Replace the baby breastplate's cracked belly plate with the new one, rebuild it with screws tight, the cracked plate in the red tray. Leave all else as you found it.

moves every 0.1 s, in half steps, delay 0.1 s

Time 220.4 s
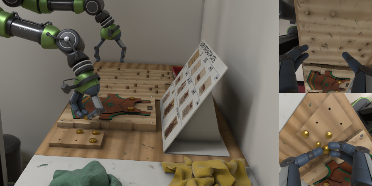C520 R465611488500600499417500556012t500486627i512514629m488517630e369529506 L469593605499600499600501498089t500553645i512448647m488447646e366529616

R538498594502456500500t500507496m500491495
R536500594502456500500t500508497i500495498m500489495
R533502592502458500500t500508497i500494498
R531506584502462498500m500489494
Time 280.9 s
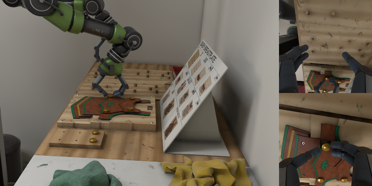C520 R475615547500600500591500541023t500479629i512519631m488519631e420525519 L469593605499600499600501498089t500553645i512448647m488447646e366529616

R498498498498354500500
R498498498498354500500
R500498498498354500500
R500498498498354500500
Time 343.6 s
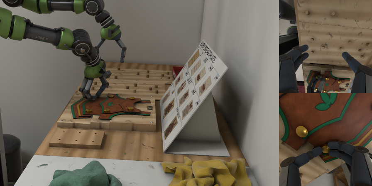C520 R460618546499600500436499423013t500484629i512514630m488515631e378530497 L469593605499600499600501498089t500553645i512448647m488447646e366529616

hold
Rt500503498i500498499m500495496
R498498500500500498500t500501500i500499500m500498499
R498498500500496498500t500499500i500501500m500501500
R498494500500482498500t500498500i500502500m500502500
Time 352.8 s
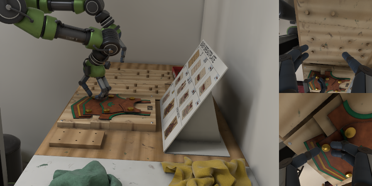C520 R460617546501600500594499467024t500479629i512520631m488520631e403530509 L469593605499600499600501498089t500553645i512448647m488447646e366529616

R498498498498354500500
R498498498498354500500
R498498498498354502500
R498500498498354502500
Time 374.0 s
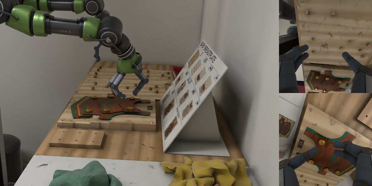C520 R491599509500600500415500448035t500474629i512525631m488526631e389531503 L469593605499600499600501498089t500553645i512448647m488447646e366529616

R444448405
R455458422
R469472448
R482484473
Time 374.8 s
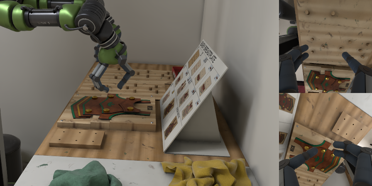C520 R481590492500600500415500448035t500474629i512525631m488526631e383531505 L469593605499600499600501498089t500553645i512448647m488447647e366529616

hold
hold
hold
hold
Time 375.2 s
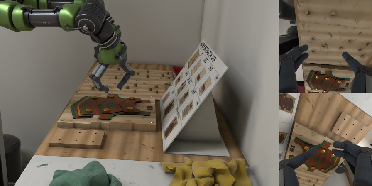C520 R481590492500600499415500448035t500474629i512525631m488526631e383531505 L469593605499600499600501498089t500553645i512448647m488447646e366529616

R498498500
hold
hold
hold
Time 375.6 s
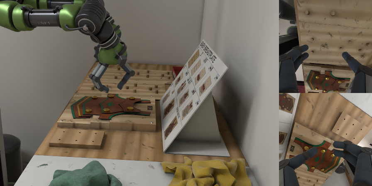C520 R481590492500600499415500448035t500474629i512525631m488526631e383531505 L469593605499600499600501498089t500553645i512448647m488447646e366529616

done
